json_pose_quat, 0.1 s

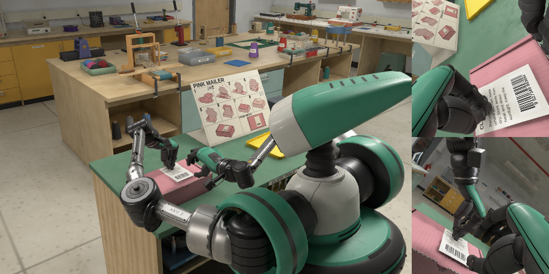R 508 18 137, 70 0 -72, 72 1 70, 27, tips 15 26 125, 22 68 125, 4 68 125, -13 68 121, -27 70 109. L 644 24 85, 6 -5 -100, -19 98 -6, 0, tips 13 -45 122, 22 -49 125, 3 -50 125, -12 -51 122, -27 -53 109. Base. Camera -303 639 734, 70 -58 -43, -64 -77 0
{"right": {"position": [0.508, 0.018, 0.137], "rotation": [0.268, 0.653, 0.657, 0.264], "gripper": 0.027, "thumb": [0.015, 0.026, 0.125], "index": [0.022, 0.068, 0.125], "middle": [0.004, 0.068, 0.125], "ring": [-0.013, 0.068, 0.121], "little": [-0.027, 0.070, 0.109]}, "left": {"position": [0.644, 0.024, 0.085], "rotation": [0.027, -0.097, 0.994, -0.029], "gripper": 0.000, "thumb": [0.013, -0.045, 0.122], "index": [0.022, -0.049, 0.125], "middle": [0.003, -0.050, 0.125], "ring": [-0.012, -0.051, 0.122], "little": [-0.027, -0.053, 0.109]}, "base": [0.000, 0.000, 0.000]}

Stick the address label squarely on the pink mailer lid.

{"right": {"position": [0.510, 0.019, 0.137], "gripper": 0.028, "index": [0.021, 0.068, 0.125]}, "left": {"position": [0.645, 0.026, 0.078], "rotation": [0.023, -0.098, 0.995, -0.026], "thumb": [0.014, -0.043, 0.122], "index": [0.023, -0.050, 0.125], "middle": [0.003, -0.051, 0.126]}}
